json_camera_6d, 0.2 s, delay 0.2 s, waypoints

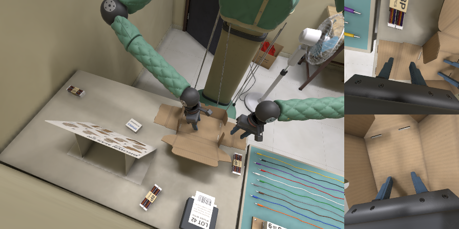R 131 48 954, 26 60 76, -30 80 -52, 50. L 321 97 887, -28 52 81, -92 -40 -6, 44. Base. Camera 1641, 5 -53 -84
{"right": {"position": [0.131, 0.048, 0.954], "rotation": [0.917, 0.091, -0.387, -0.300, 0.798, -0.523], "gripper": 0.050}, "left": {"position": [0.321, 0.097, 0.887], "rotation": [-0.289, 0.754, -0.590, -0.917, -0.396, -0.056], "gripper": 0.044}, "base": [0.000, 0.000, 0.000]}

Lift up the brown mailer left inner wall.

{"right": {"position": [0.131, 0.052, 0.961], "rotation": [0.916, 0.095, -0.390, -0.305, 0.796, -0.524], "gripper": 0.051}, "left": {"position": [0.353, 0.105, 0.905], "rotation": [-0.300, 0.793, -0.530, -0.947, -0.316, 0.063], "gripper": 0.062}, "base": [0.000, 0.000, 0.001]}
